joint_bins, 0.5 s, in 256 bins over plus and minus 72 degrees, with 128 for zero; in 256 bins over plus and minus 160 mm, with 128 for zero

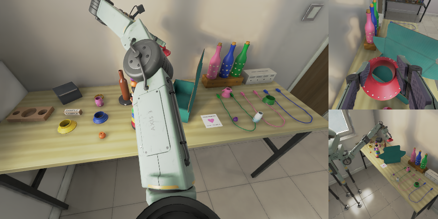R joints -18 119 -115 37 -110 115 92, 859 203 332, 37 -73 -57, -87 -49 6, 50. Torso joints 613. Base. Camera 236 20 547, 70 17 -69, 24 -97 0

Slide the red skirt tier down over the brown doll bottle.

107 121 128 118 126 123 126 86 128 128 128 128
